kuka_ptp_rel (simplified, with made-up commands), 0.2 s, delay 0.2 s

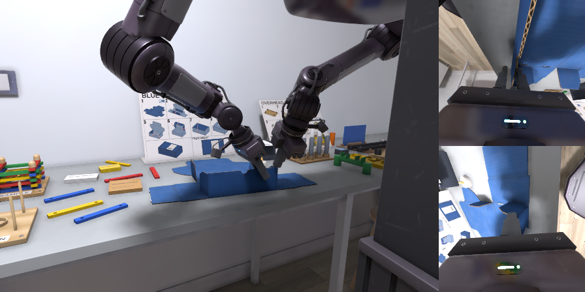R joints 56 26 -112 103 -37 -66 56, 371 -44 85, 51 0 -86, -86 1 -51, 0. L joints 16 29 -50 87 -54 -25 13, 362 9 58, 0 -54 -84, 100 -1 0, 19. Torso joints 930. Base. Camera -315 375 302, 93 -31 -21, -32 -95 1

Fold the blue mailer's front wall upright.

L: PTP_REL {A1 -0.03, A2 -0.01, A3 -0.03, A4 -0.18, A5 0.12, A6 0.09, A7 -0.17}
L: GRIP(0.0)
